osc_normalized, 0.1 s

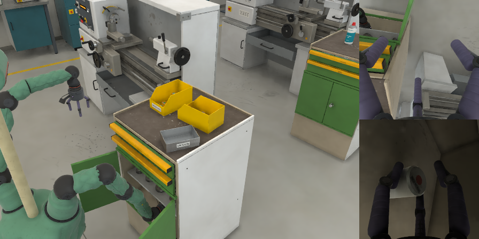R 490 -615 78, 76 -57 -31, 25 -19 95, 57. L 492 -56 740, 0 0 -100, 0 100 0, 102. Camera -917 -928 1707, 82 17 -55, 19 -98 -1

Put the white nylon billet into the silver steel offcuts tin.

[-0.024, 0.021, 0.026, 0.000, 0.000, 0.000, 0.65, 0.000, 0.000, 0.000, 0.000, 0.000, 0.000, -1.00]
